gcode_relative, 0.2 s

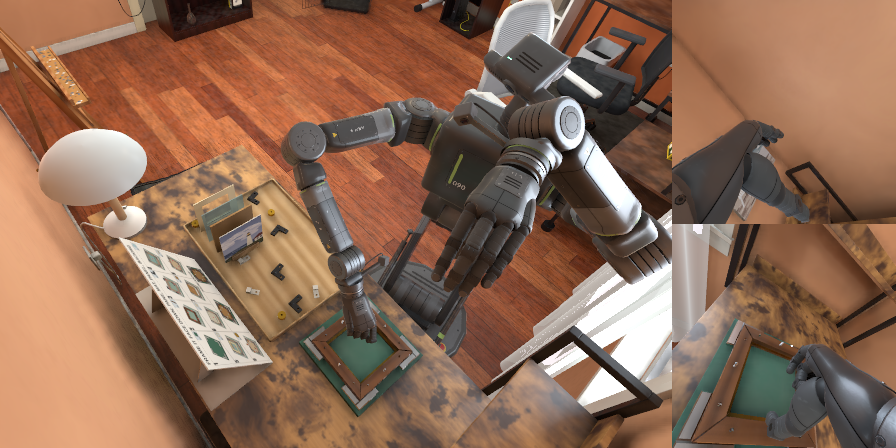R 454 -73 92, -1 0 -100, 52 86 0, 39, tips 15 7 121, 16 77 110, 6 44 75, -10 40 66, -22 39 59. L 569 39 710, 59 0 -81, -81 0 -59, 96, tips 15 12 123, 21 -106 124, 4 -106 125, -13 -107 122, -28 -104 102. Base. Camera 893 35 1145, -53 -27 -81, -56 82 8

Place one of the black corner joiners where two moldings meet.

T1 G91 G1 X-18.2 Y-44.3 Z0.2 A0.2 B0.0 C-5.7 S25.3
T1 M100 (thumb) 1.3 7.9 -8.6
T1 M100 (index) 0.6 -4.6 0.0
T2 G91 G1 X-0.1 Y-0.8 Z0.1
